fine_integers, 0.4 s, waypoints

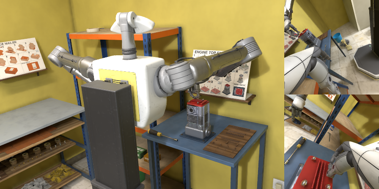R 618 -10 241, 0 0 -100, 29 96 0, 0, tips 18 41 123, 19 62 124, 7 49 68, -11 46 61. L 311 360 116, 0 0 -100, -30 95 0, 74, tips 9 10 133, 16 -112 134, 6 -47 81, -11 -43 72. Base. Camera -827 -789 817, 73 61 -31, 62 -78 -8
61836,-974,24059,-4675,-31039,24,0,1802,4084,12267,1935,6193,12366,722,4852,6758,-1069,4615,6063,31121,35993,11629,-4785,31041,53,7363,874,1018,13296,1638,-11249,13418,621,-4682,8074,-1072,-4337,7189,0,0,0

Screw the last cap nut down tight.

61843,-1041,23986,-4685,-31058,103,630,1687,3492,12265,1836,6792,12359,722,4802,7108,-1069,4515,6363,31142,35959,11666,-4782,31034,54,7391,877,1037,13326,1661,-11262,13416,619,-4681,8065,-1070,-4338,7180,-2,5,4
